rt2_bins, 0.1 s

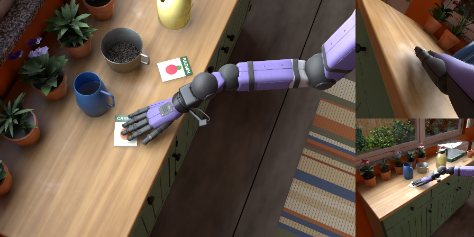R 457 274 827, 13 19 -97, 78 58 22, 27, tips 56 104 74, 26 140 92, 4 152 94, -18 142 91, -40 120 81. Base. Camera 259 697 2090, 11 -36 -93, -95 -33 1

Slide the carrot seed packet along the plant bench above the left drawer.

0 123 144 128 129 128 118 183 128 128 128 128 128 128 128 128 128 128 128 127 128 128 128 128 128 128
